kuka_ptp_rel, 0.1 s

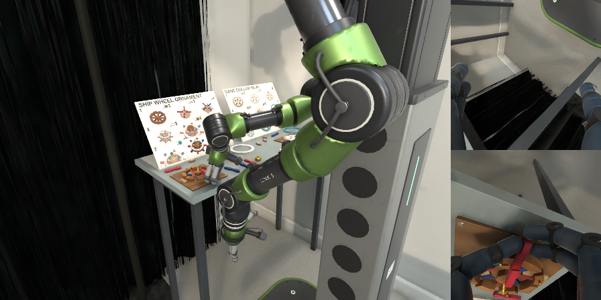R joints -61 6 77 -41 -96 -53, 361 100 810, 21 10 -97, -49 87 -2, 4, tips 0 -12 128, 12 7 130, -12 10 130. L joints 2 -40 91 1 -43 -72, 177 138 709, 34 -60 -72, -17 71 -68, 126, tips 0 75 145, 12 -74 147, -12 -74 147. Torso joints 731. Base. Camera -269 586 1225, 71 -62 -35, -67 -74 -4

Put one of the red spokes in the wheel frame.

R: PTP_REL {A1 0.91, A2 1.01, A3 -0.30, A4 0.77, A5 -0.94, A6 -2.16}
R: GRIP(2.2)
L: PTP_REL {A1 0.09, A2 0.01, A3 -0.01, A4 0.02, A5 -0.01, A6 -0.10}
